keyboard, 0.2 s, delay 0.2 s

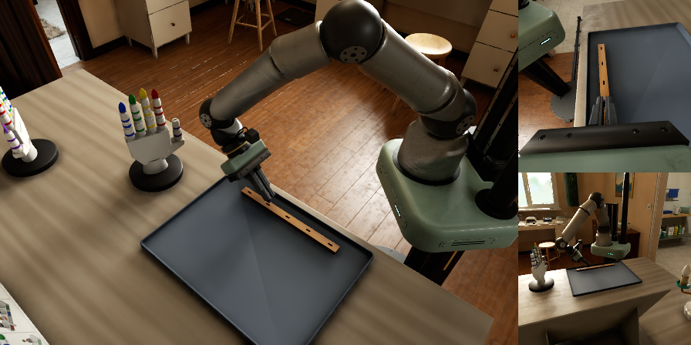R 25 691 614, 54 71 -46, -65 0 -76, 3. Base. Camera 743, 0 71 70, 100 -1 0

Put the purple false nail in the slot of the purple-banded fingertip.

> a26 r22 w16 e13 x3
